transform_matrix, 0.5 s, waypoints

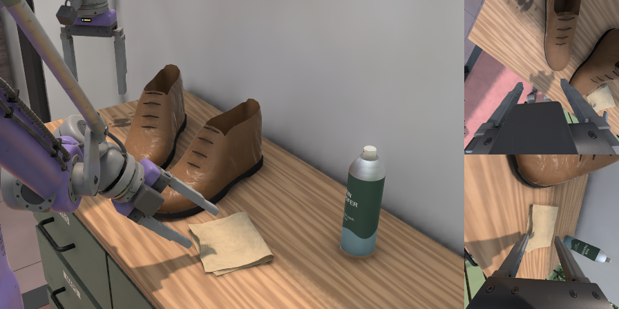R 346 -299 55, 35 -62 -70, 41 -57 71, 55. L 569 -71 182, 0 0 -100, 0 -100 0, 80. Camera -415 -467 608, 87 13 -48, 15 -99 1
right matrix: 0.842 0.408 0.353 0.346 0.537 -0.567 -0.624 -0.299 -0.054 0.715 -0.697 0.055; gripper: 0.055
left matrix: 1.000 0.000 0.000 0.569 0.000 -1.000 0.000 -0.071 0.000 0.000 -1.000 0.182; gripper: 0.080

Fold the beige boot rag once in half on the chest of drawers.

right matrix: 0.771 0.530 0.352 0.329 0.616 -0.482 -0.623 -0.269 -0.161 0.698 -0.698 0.105; gripper: 0.080
